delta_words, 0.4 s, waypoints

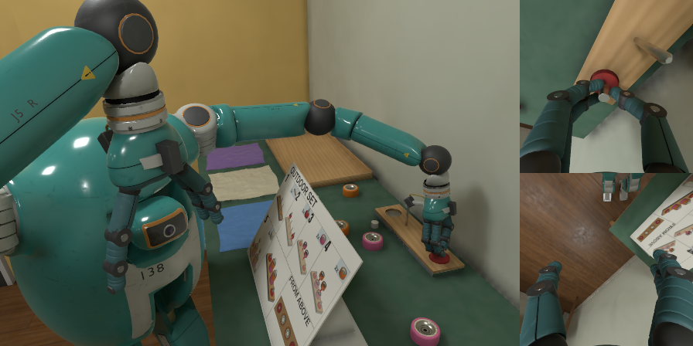R -132 255 362, 1 100 0, 57 -1 82, 126, tips 0 -75 146, 12 74 147, -12 74 147. L 407 614 757, 12 98 -15, 77 0 64, 10, tips 0 14 145, 12 -12 146, -12 -15 146. Base. Camera 667, -4 43 90, 100 9 0

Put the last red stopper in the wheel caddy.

R right 0 tipright 1 L right 0 cw 1 open 22t500511500i500488501m500491500 B500500500
